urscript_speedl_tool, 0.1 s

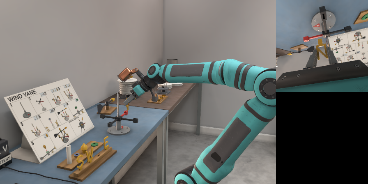R -56 382 1324, -67 69 28, -38 0 -92, 31. Camera 1340, 0 24 97, 100 1 0

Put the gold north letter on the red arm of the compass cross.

speedl(in_tool([-0.032, -0.145, 0.106, -0.07, -0.07, -0.07]), a=5)
rq_move(254)
